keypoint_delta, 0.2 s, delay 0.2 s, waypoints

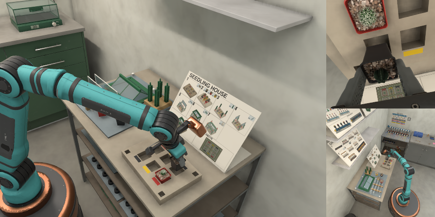R 90 764 696, 28 94 20, -58 0 82, 49. Base. Camera 865, 2 60 80, 100 -4 0

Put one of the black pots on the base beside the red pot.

R499535500497498509507499493 B500500500
